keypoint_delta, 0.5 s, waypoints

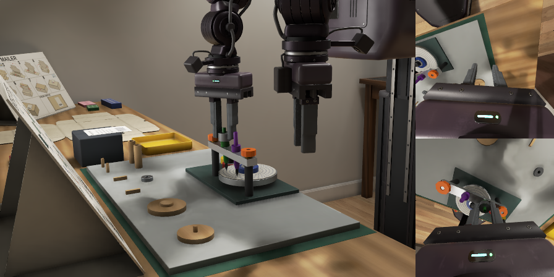R 27 215 981, 0 100 0, -81 0 58, 24. L 141 179 732, -1 100 0, 6 0 -100, 34. Base. Camera 342, -1 23 97, 100 3 0

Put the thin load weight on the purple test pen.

R501489500512499491487499508 L500500500 B500500500
